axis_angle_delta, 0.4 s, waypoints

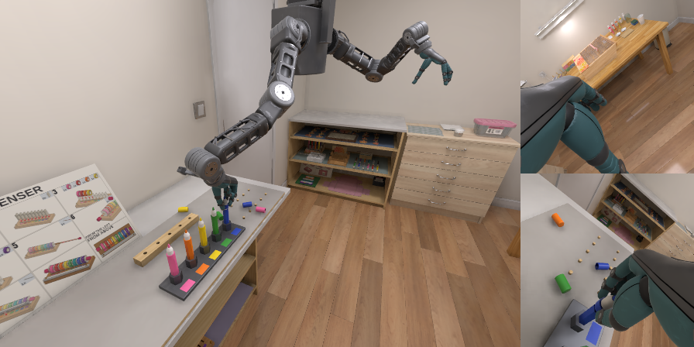R 84 -702 128, 1 0 -100, -19 98 0, 14, tips 15 32 125, 24 61 125, 6 60 125, -10 43 55. L 543 168 477, 0 0 -100, -100 0 0, 96, tips 15 12 123, 21 -106 124, 4 -106 125, -13 -107 122. Base. Camera 587 -1181 570, -53 73 -43, 81 59 -1

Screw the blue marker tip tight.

right position: -0.1 -0.1 0.0; rotation: -0.03 0.01 1.00 31.3; gripper: 3.0; thumb: 0.0 -1.0 0.0; index: 0.0 0.9 0.0; middle: 0.0 1.0 0.0; ring: 0.0 -0.2 0.5
left position: 0.0 0.0 0.0
base: 0.0 0.0 0.0
